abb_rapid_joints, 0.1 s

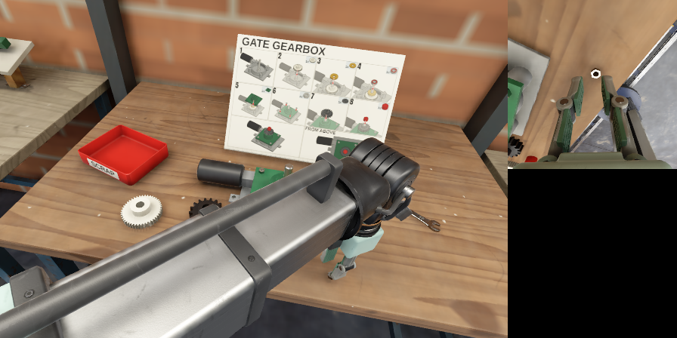R joints 12 86 103 103 0 -86 16, 702 -135 43, 0 0 -100, -47 -88 0, 23. Torso joints 682. Base. Camera 384 -172 512, 59 44 -68, 64 -76 6
MoveAbsJ [11.6,86.4,103.2,103.2,0.0,-86.1,16.1], vmax, fine, tool0;
g_MoveTo 23.5;
Set_torso [682.1];
Set_base [0.0,0.0,0.0];

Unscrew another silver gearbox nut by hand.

MoveAbsJ [8.0,88.9,97.8,97.8,-0.2,-88.7,50.8], vmax, fine, tool0;
